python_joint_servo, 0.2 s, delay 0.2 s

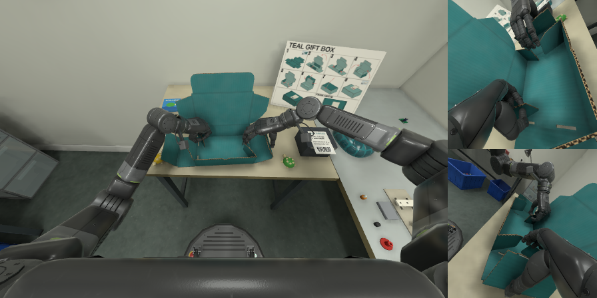R joints 72 51 -81 94 113 -52 -56, 464 -140 62, 2 15 -99, 9 98 15, 96, tips 16 -15 122, 21 97 126, 4 98 125, -13 96 121, -27 97 106. L joints 33 21 -26 102 47 -76 -25, 504 92 39, 15 -2 -99, -53 84 -10, 0, tips 17 -36 106, 19 -49 108, 6 -46 60, -10 -43 56, -22 -42 51. Torso joints 276. Base. Head 0 52. Camera 90 -2 556, 57 0 -82, 0 -100 0
right.servo_j([1.261, 0.883, -1.419, 1.642, 1.973, -0.911, -0.980])
right.gripper.move(0.096)
right.move_thumb(0.016, -0.015, 0.122)
right.move_index(0.021, 0.097, 0.126)
right.move_middle(0.004, 0.098, 0.125)
right.move_ring(-0.013, 0.096, 0.121)
right.move_little(-0.027, 0.097, 0.106)
left.servo_j([0.577, 0.371, -0.462, 1.775, 0.816, -1.332, -0.437])
left.gripper.move(0.000)
left.move_thumb(0.017, -0.036, 0.106)
left.move_index(0.019, -0.049, 0.108)
left.move_middle(0.006, -0.046, 0.060)
left.move_ring(-0.010, -0.043, 0.056)
left.move_little(-0.022, -0.042, 0.051)
torso.move(0.276)
base.move(0.000, 0.000, 0.000)
head.move(0.002, 0.908)

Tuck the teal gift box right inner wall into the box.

right.servo_j([1.279, 0.868, -1.426, 1.651, 1.953, -0.913, -0.944])
right.gripper.move(0.081)
right.move_thumb(0.014, -0.003, 0.125)
right.move_index(0.021, 0.099, 0.125)
right.move_middle(0.004, 0.099, 0.125)
right.move_ring(-0.013, 0.099, 0.121)
right.move_little(-0.027, 0.099, 0.105)
left.servo_j([0.573, 0.366, -0.464, 1.752, 0.829, -1.332, -0.444])
left.move_thumb(0.021, -0.053, 0.098)
left.move_index(0.023, -0.034, 0.094)
left.move_middle(0.006, -0.045, 0.063)
left.move_ring(-0.010, -0.042, 0.056)
